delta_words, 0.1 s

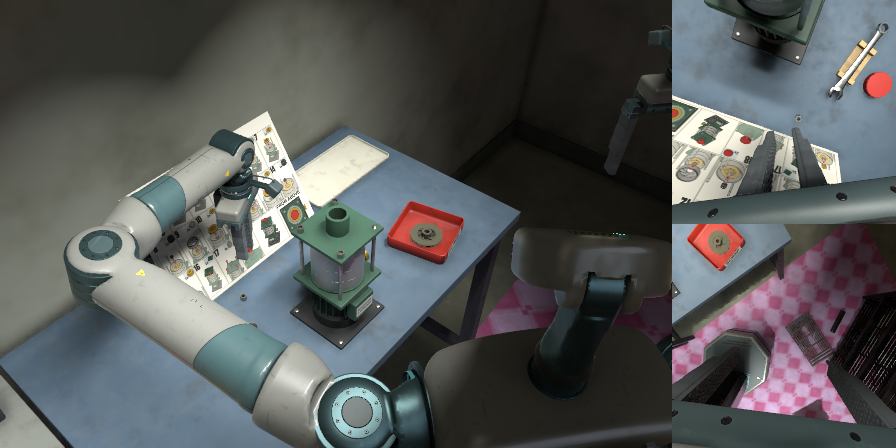R 548 669 854, 0 100 1, 99 0 14, 128. L -195 952 918, -1 100 0, -21 0 -98, 24. Base. Camera 1088, 0 69 72, 100 0 0

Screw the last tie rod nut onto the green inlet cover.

R right 0 L left 12 down 72 near 26 ccw 14 tipright 1
